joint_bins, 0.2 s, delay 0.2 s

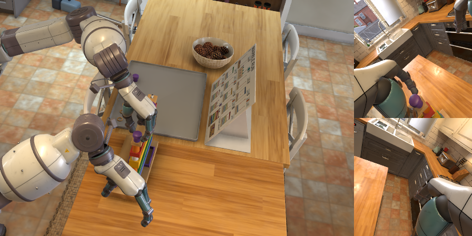R joints 143 66 -73 87 67 -98 43, 777 -553 288, 0 0 -100, 87 -50 0, 119, tips 21 -14 152, 30 130 154, 6 130 155. L joints 150 1 -82 70 82 -82 51, 782 -272 301, 0 0 -100, -94 35 0, 14, tips 12 -34 153, 33 -83 154, 9 -56 87. Torso joints 286. Base. Camera 816 -1384 1345, 6 75 -65, 99 3 12

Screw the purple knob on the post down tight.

128 128 128 128 128 128 128 255 128 128 128 128 128 128 128 128 128 128 128 128 128 128 128 128 27 128 124 127 128 132 127 128 128 128 128 128 128 128
